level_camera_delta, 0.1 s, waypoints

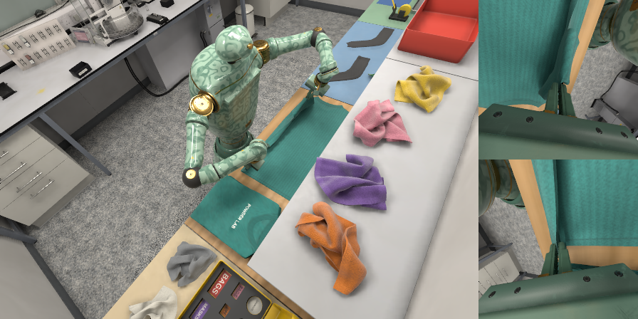R -83 997 634, -30 93 22, 75 37 -55, 4. L 266 909 994, -29 93 23, -75 -37 55, 4. Base. Camera 1054, -10 82 56, 99 12 0

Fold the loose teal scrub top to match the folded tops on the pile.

R486500509499500499496 L487500510500500499499 B516500500
